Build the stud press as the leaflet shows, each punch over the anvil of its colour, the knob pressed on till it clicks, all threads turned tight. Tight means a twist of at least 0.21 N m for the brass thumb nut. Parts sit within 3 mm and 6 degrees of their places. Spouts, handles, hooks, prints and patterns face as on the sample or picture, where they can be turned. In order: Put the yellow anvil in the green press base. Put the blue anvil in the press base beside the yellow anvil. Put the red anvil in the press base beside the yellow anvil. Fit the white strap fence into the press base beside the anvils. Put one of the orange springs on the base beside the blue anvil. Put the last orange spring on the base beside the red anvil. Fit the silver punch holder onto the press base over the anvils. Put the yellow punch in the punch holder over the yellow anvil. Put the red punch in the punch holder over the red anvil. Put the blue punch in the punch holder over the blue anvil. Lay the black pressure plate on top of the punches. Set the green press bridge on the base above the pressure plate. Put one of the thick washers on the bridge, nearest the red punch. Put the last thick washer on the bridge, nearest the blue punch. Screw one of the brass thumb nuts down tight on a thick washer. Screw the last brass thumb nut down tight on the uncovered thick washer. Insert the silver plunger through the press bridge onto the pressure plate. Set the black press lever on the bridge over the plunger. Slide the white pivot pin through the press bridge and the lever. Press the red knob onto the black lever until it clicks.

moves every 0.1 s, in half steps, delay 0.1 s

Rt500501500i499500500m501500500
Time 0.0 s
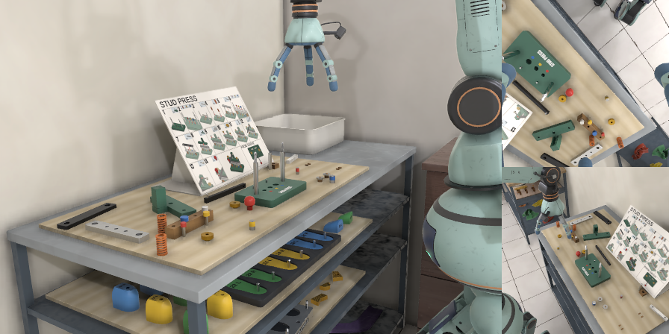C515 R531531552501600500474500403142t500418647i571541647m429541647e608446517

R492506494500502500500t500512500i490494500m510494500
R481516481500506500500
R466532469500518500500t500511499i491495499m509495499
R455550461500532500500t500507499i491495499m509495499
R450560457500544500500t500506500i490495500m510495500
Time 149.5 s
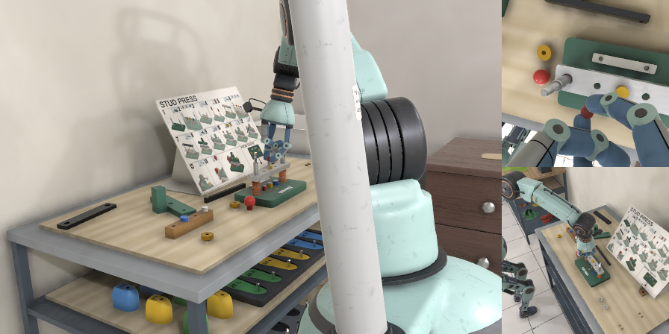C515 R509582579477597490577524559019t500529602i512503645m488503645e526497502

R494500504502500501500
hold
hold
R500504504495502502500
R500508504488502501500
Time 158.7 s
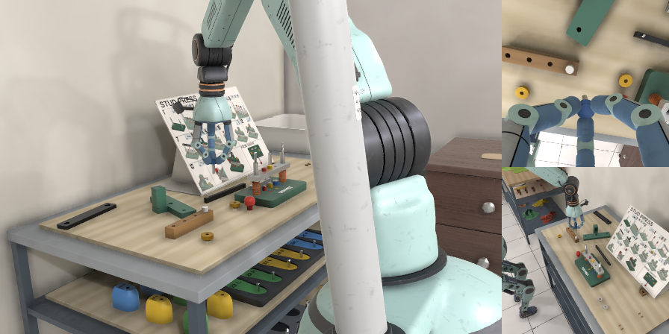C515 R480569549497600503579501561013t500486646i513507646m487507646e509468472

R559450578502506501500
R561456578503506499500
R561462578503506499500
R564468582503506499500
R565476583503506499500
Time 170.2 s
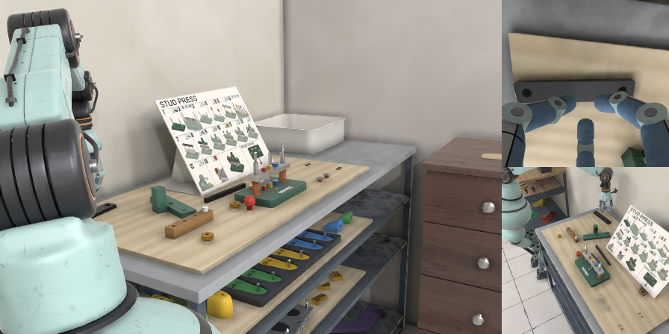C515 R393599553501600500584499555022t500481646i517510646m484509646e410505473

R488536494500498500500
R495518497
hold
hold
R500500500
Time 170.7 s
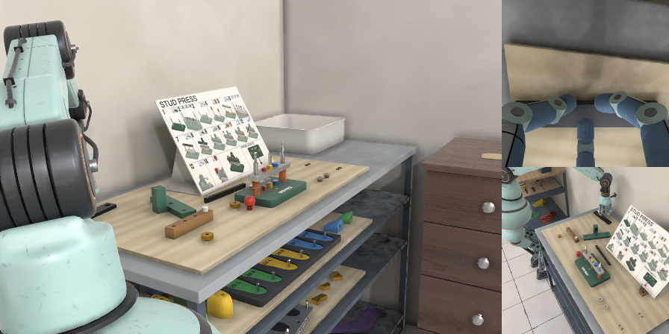C515 R391603552501600500583499555022t500481646i517510646m484509646e409507473

Rt500504500i497498500m496502499
Rm495502500
Rm495503500
Rm494504501
Rm494504501
Rm494504501
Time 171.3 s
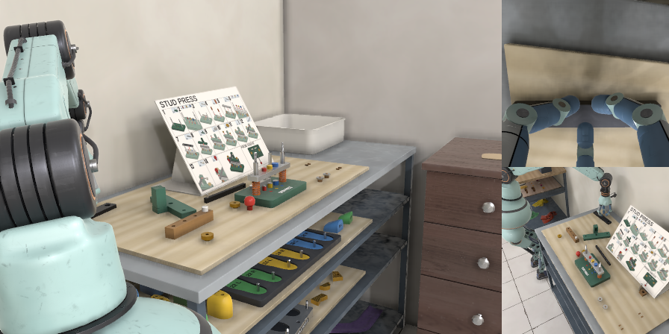C515 R391604552501600500583499555022t500485646i514508646m478513646e409507473

Rm494503501
Rm494503500
Rm494503500
Rm494503500
Rm494504500
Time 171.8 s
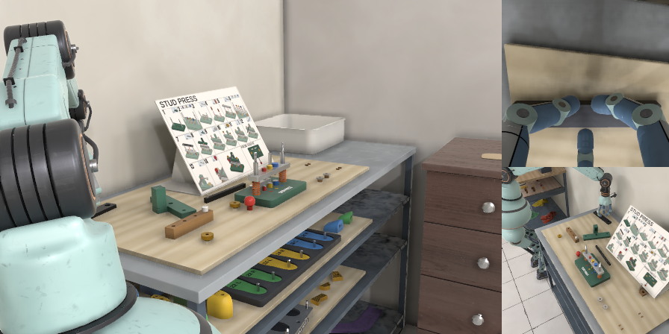C515 R391604552501600500583499555029t500485646i514508646m469518647e409507473

Rm494504500
Rm494504500
Rm493504500
hold
hold
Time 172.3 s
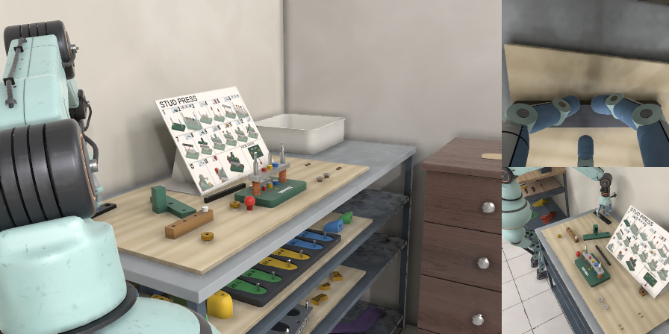C515 R391604552501600500583499555036t500485646i514508646m460524647e409507473

hold
hold
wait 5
R500510500
R502520501
R502522501
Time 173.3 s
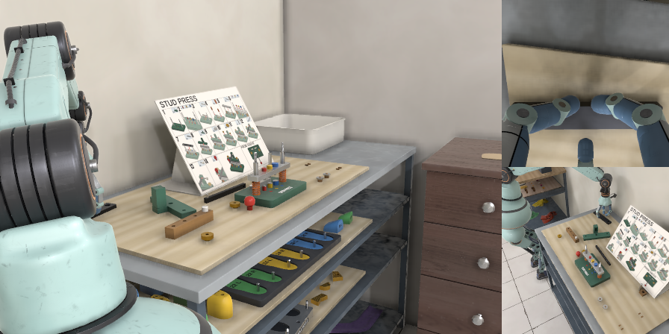C515 R391606552501600500583499555037t500485646i514508646m459524647e409508474

R502518501499502502500
R500510500
Rm499500500
hold
R500504500500500500500m497501500
hold
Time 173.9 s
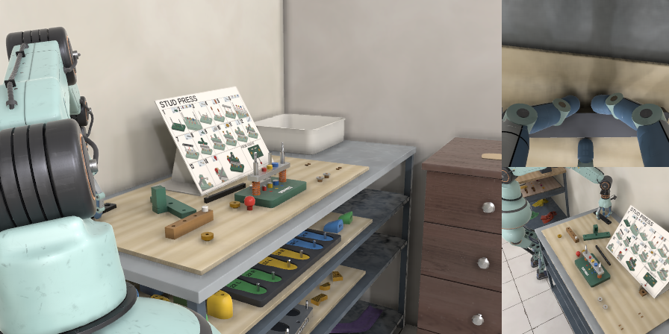C515 R391608552501600500584500555037t500485646i514508646m458524646e409510474

Rt500504500i496498500m504497500
R500504500
Rt500504500
R500506500t500504500i496498500m504498500
Rt500505500i496498500m504498500
Ri496498500
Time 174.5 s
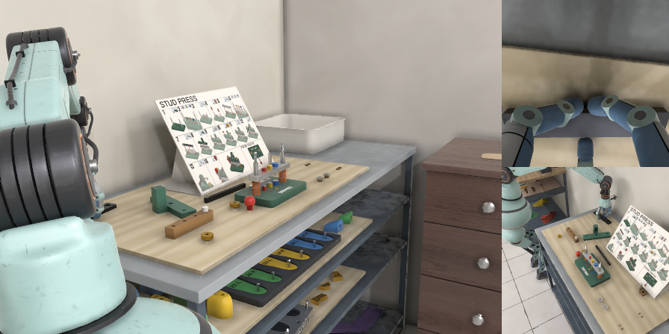C515 R391608552500600500584500555027t500490647i509505647m462522646e409510474

Rt500499500i496498500m504498500
Ri495498500m500500501
Rt500508496i491495494m509494498
R500504500t500522487i475487480m528484490
R500494500t500532476i465480462m543476476
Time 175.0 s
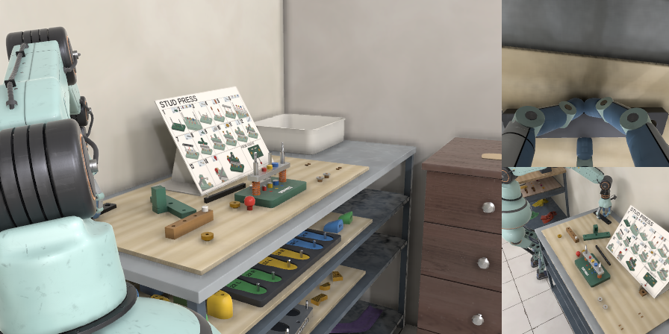C515 R391608553501600500584500555020t500493645i505503646m464520646e409510475

R500482500t500532474i463479458m546474473
R498476499t500530476i464479459m543476475
R499478502t500530476i463479459
R500484500i463479458m541477474
R500490500
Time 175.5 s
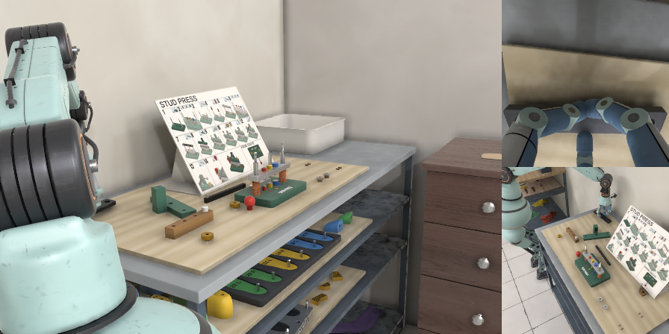C515 R391603553500600500584500555015t500495644i505503645m469517646e409508474

hold
hold
R504482488
R508468475
R514454455
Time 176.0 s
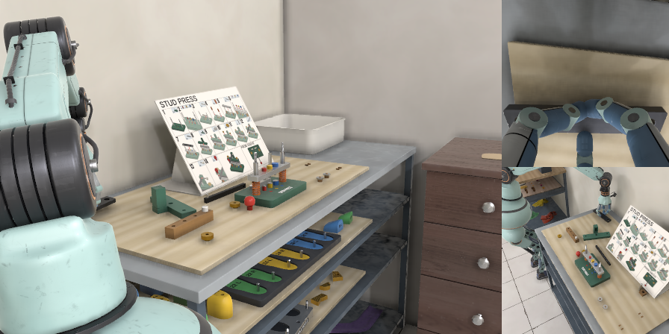C515 R392599549500600500584500555015t500495644i505503645m469517646e410502472

R519450440
R522448430
R522448426
R523450424
R526454423
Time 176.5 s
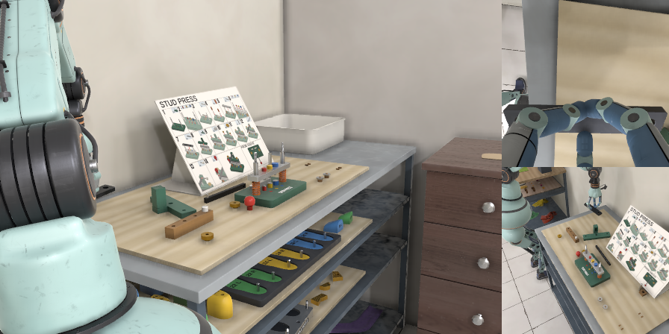C515 R398586530500600501584500555015t500495644i505503645m469517646e412479457

R525460425
R523466429
R519480445
R512494463
R505498482
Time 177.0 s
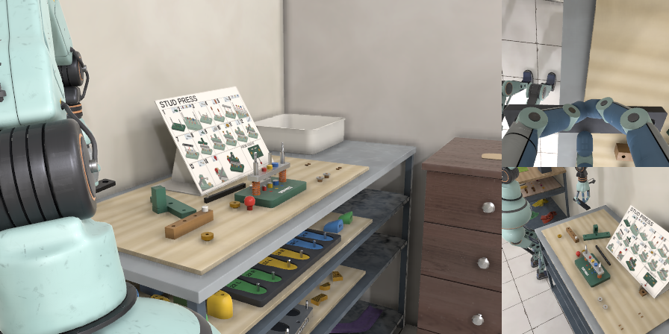C515 R403580515500600500584500555015t500495644i505503645m469517646e415466444

hold
R500498500
hold
B499500500
B493500500
B483500499
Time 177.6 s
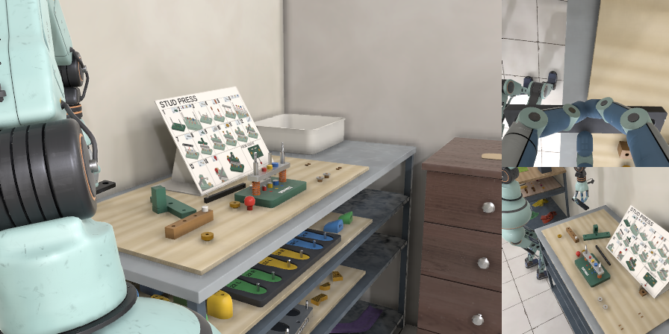C515 R404581514500600500584500555015t500495644i506503646m469517646e415466444

B471500499
B460500499
B450501498
B443501498
B438500498
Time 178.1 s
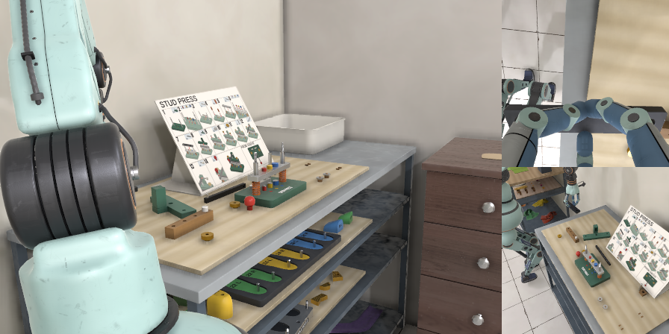C515 R426580500500600500584500554015t500495644i506503646m469517646e435466431

B435500498
B435501498
B438501498
B442500498
B450500498
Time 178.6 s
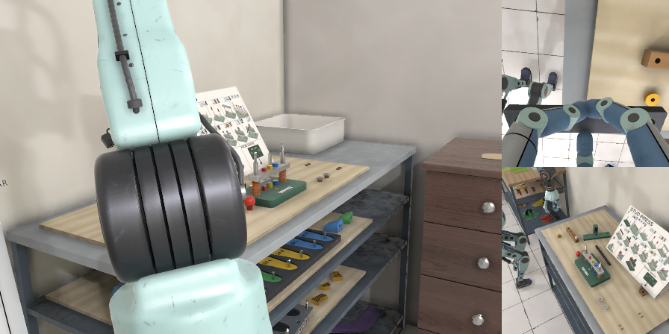C515 R456580480500600500585500553015t500496644i506503646m469517646e464466412

B459500498
B468501499
B479501500
hold
B499499500
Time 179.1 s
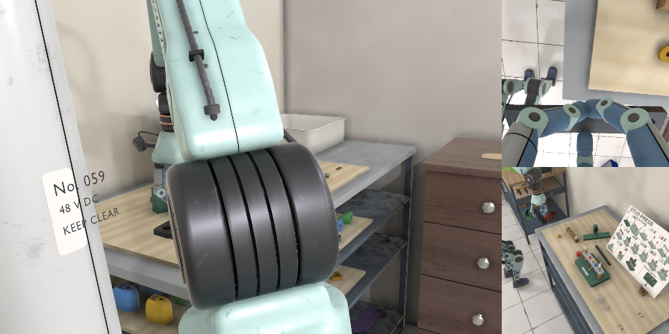C515 R466580473500600500585500553015t500496644i506503646m469517646e476466403

B501497500
B500496500
B500494500
B500492499
B500491500
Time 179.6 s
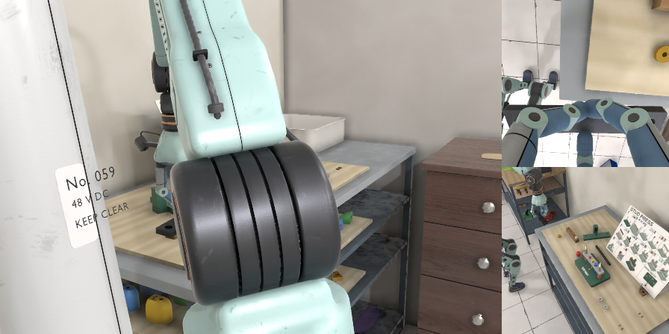C515 R467580477500600500585500553015t500496644i506503646m469517646e477466405

B499489500
B499487500
B500486500
B501484500
B500483500
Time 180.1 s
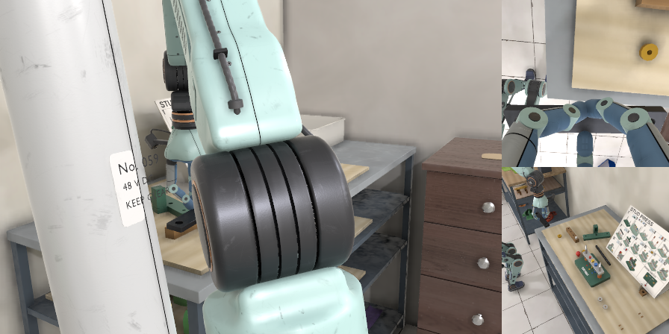C515 R471580483500600500585500553015t500496644i506503646m469517646e482466411

B500481500
B500479500
B500478500
B500477500
B501475500
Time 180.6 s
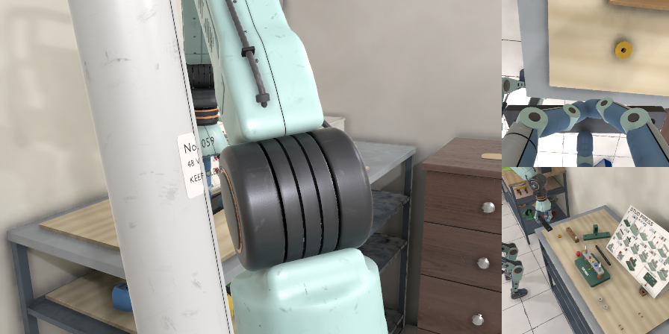C515 R478580493500600500585500553015t500496644i506503646m469517646e488466421

B501474500
B500473500
B500472500
B500470500
B501469500
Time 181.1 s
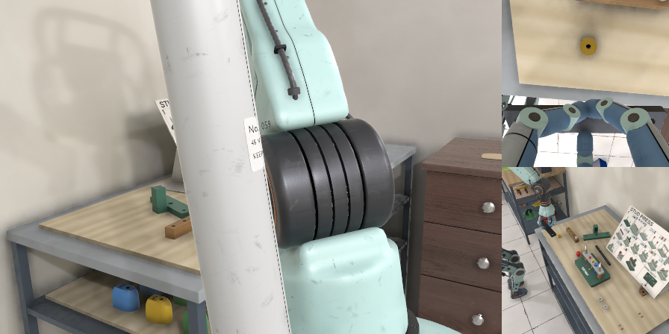C515 R487580506500600500585500553015t500496644i506503646m469517646e496466434

B501468500
B500467500
B500465500
B500465500
B501464500
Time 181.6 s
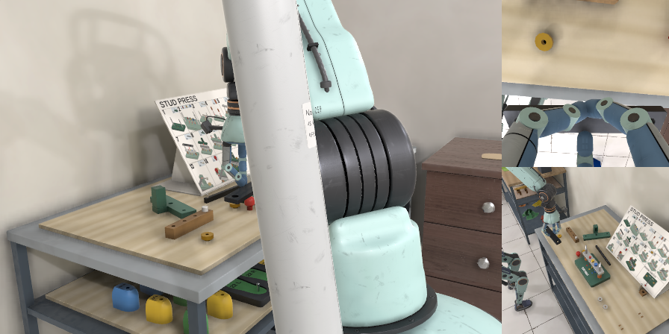C515 R496580520500600500585500553015t500496644i506503646m469518646e507466449

R500498500 B501464500
B500463500
B500462500
B500461500
B501461500
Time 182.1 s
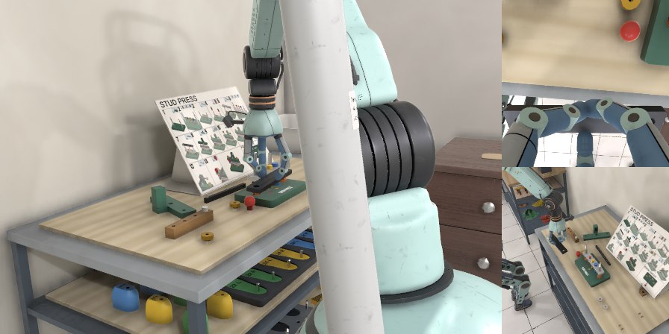C515 R509580539500600500585500553015t500496644i506503646m469518646e518466466

B501460500
B500460500
B500459500
B501459500
B501459500
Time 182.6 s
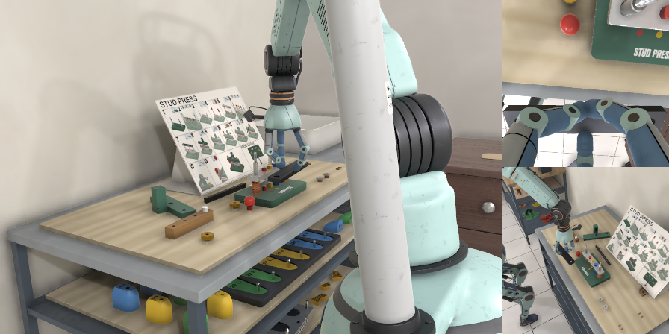C515 R521580557500600500585500553015t500496644i506503646m469518646e530466485

B500459500
B500459500
B500460500
B501460500
B501460500
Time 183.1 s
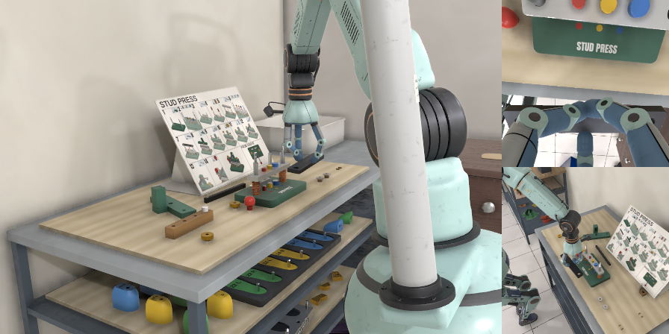C515 R534580576500600500585500553015t500496644i506503646m469518646e543466503

B500460500
B500461500
B501461500
B501462500
B500462500
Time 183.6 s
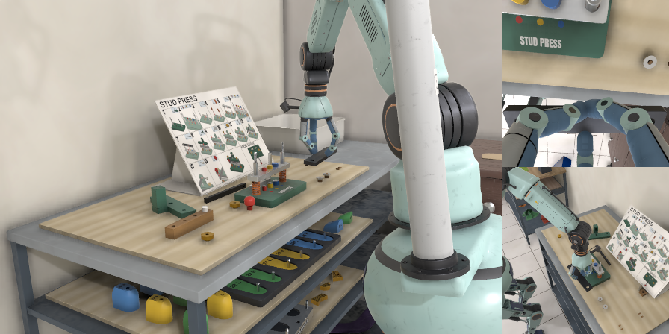C515 R545580594500600500585500553015t500496644i506503646m469518646e555466521

B500462500
B500463500
B501465500
B501466500
B500467500
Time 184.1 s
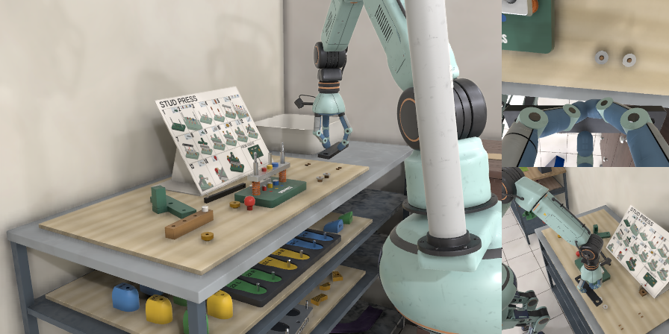C515 R555580609500600500585500553015t500496644i506503646m469518646e566466538

B500467500
B500468500
B500469500
B501470499
B501472499
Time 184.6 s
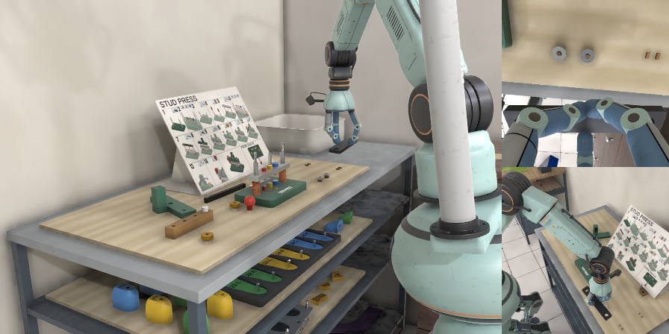C515 R566580624500600500585500553015t500496644i506503646m469518646e576466552

B500473500
B500474501
B500476500
B500477500
B500478500
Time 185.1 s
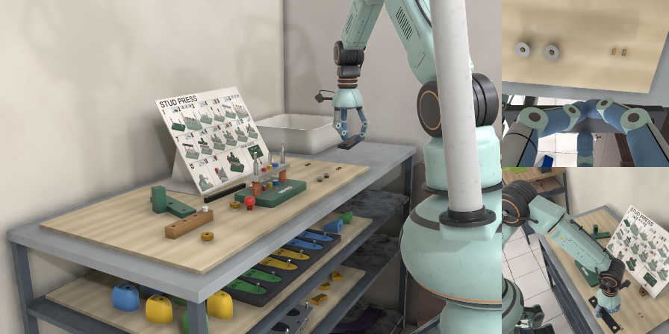C515 R573580635500600500585500553015t500496644i506503646m469518646e584466564

B501480500
B501482500
B500483500
B500485500
B500486500
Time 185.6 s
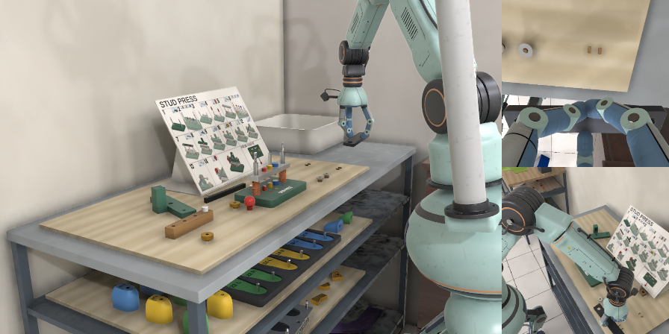C515 R578580643500600500585500553015t500496644i506503646m469518646e589466572

B500488500
B500490500
B500492500
B500493500
B500494500
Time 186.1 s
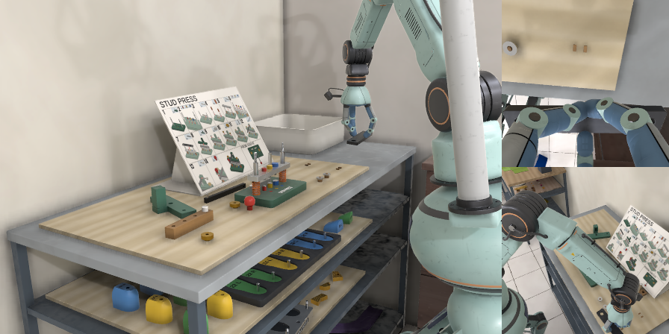C515 R581580647500600500585500553015t500496644i506503646m469518646e592466577

hold
B500498500
hold
hold
R498496499
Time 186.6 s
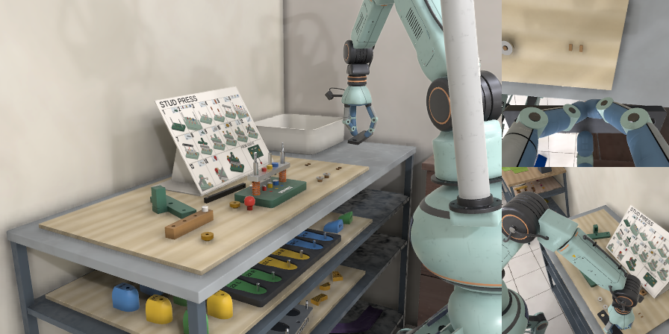C515 R582580648500600500585500553015t500496644i506503646m469518646e593466577

R486488488
R470480476
R450476461498500499500
R434476448496502498500
R425476441
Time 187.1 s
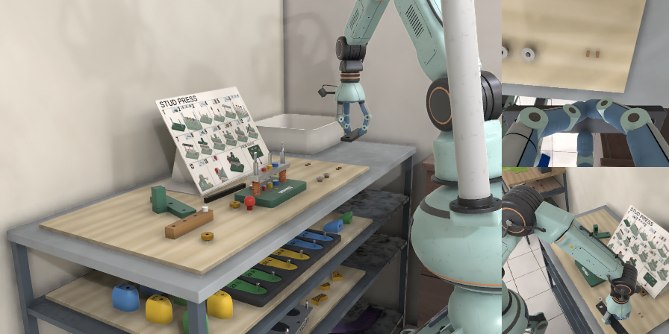C515 R570575639501600499585500552015t500496644i506503646m469518646e589463571

R423478440496502500500
R424480438496502500500
R421482439496502498500
R421484439496504498500
R421484439496504498500
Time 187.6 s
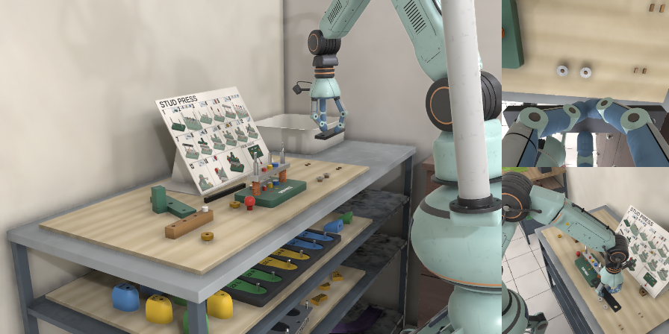C515 R548571622502600496587500550015t500496644i506503646m469518646e584460562

R422484437496504498500
R421486439497504496500
R423486440497502496500
R421488439496502498500
R421490439498504499500
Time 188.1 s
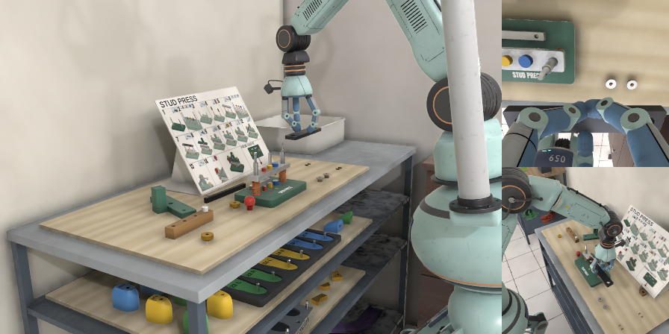C515 R526568605505600494588498548015t500496644i506503646m469518646e577460556

R422490437499504497500
R426492439
R429496446
R449502460500502500500
R466504474
